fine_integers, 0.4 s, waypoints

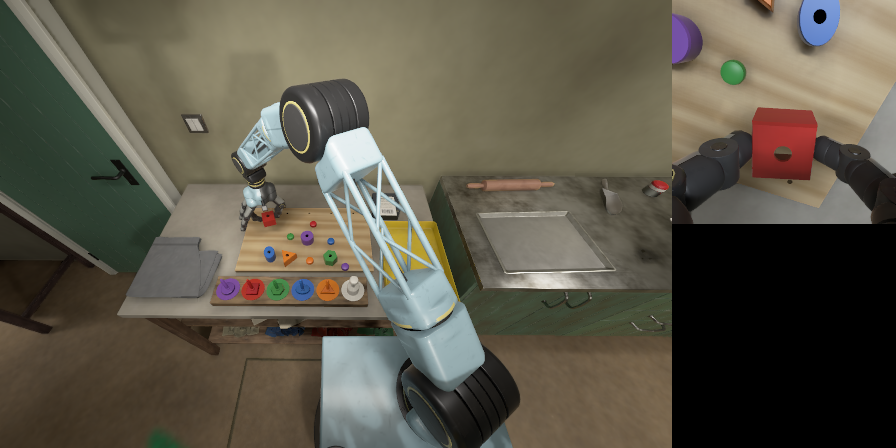R 677 476 147, 1 0 -100, -31 95 0, 44, tips 0 -35 176, 30 101 174, 0 32 178, -30 101 174. Base. Camera 16 203 924, 62 0 -78, 0 -100 0
67736,47644,14713,-5001,30961,13,4387,0,-3545,17566,3034,10105,17367,0,3173,17787,-3034,10088,17392,0,0,0

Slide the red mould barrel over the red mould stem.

57927,49006,17102,-3105,31300,-51,2964,0,-2305,17277,3034,9446,17617,0,1362,17287,-3034,9460,17593,5,1,1
